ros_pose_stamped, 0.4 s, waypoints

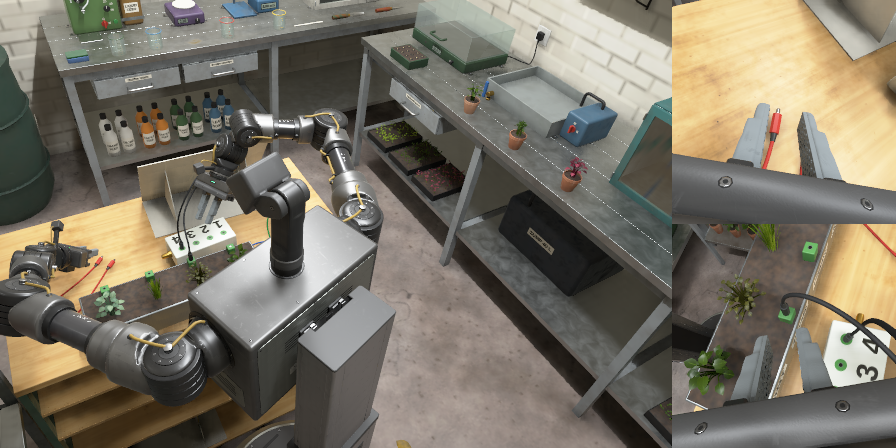R 510 -129 218, -12 64 -76, 98 19 0, 24. L 754 120 80, 37 -68 -63, -88 -48 1, 28. Base. Camera -425 475 1257, 44 -57 -69, -75 -66 7
right_pose: {position: {x: 0.5096, y: -0.1290, z: 0.2179}, orientation: {x: -0.596, y: -0.724, z: -0.220, w: 0.267}}
right_gripper: {position: 0.0236}
left_pose: {position: {x: 0.7540, y: 0.1200, z: 0.0798}, orientation: {x: 0.777, y: -0.459, z: 0.369, w: 0.222}}
left_gripper: {position: 0.0276}
base: {forward: 0.0000, left: 0.0000, turn_left: 0.000}

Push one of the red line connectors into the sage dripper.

right_pose: {position: {x: 0.5098, y: -0.1290, z: 0.2178}, orientation: {x: -0.596, y: -0.724, z: -0.220, w: 0.267}}
left_pose: {position: {x: 0.7636, y: 0.1039, z: 0.0161}, orientation: {x: 0.774, y: -0.461, z: 0.372, w: 0.224}}
